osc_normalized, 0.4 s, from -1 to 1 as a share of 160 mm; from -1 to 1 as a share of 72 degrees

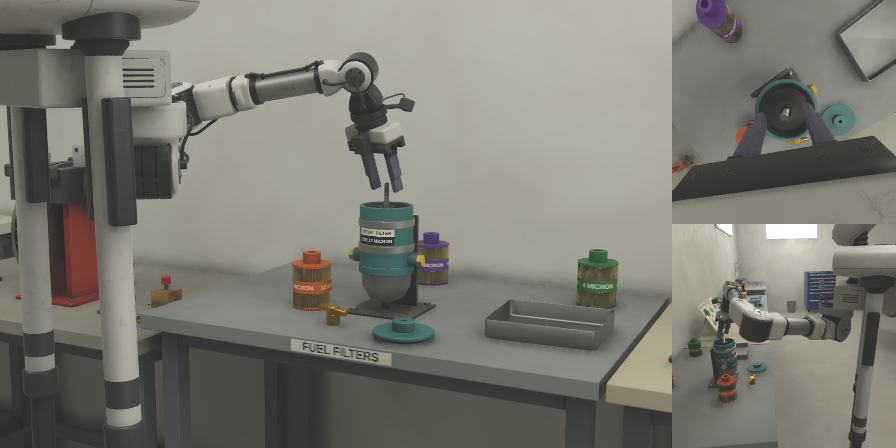R 759 24 256, 32 1 -95, 4 -100 0, 51. Base. Camera -427 -1352 466, 60 78 -16, 79 -61 0

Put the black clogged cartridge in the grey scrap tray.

[-0.001, -0.003, -0.033, 0.000, 0.000, 0.000, 0.07, 0.000, 0.000, 0.000]
